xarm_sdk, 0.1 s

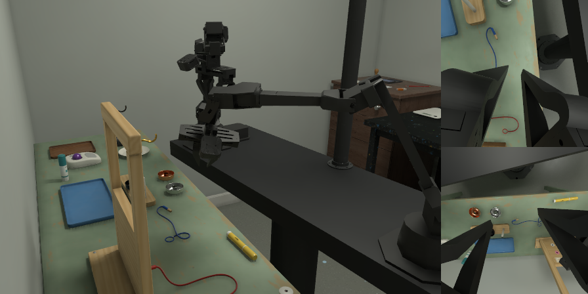R 268 -98 317, 1 2 -100, -6 100 2, 66. L 381 15 187, -1 -34 -94, -85 50 -17, 20. Camera 861 808 571, -52 -78 -34, -83 56 -1
right.set_servo_cartesian([267.9, -98.1, 316.8, 179.0, 0.4, -176.8])
right.set_gripper_position(850)
left.set_servo_cartesian([380.9, 14.9, 187.4, -169.7, -17.0, -123.8])
left.set_gripper_position(254)

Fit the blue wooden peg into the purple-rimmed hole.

right.set_servo_cartesian([267.9, -98.2, 316.8, 179.0, 0.4, -176.8])
left.set_servo_cartesian([399.3, -14.2, 160.4, -169.4, -22.8, -112.3])
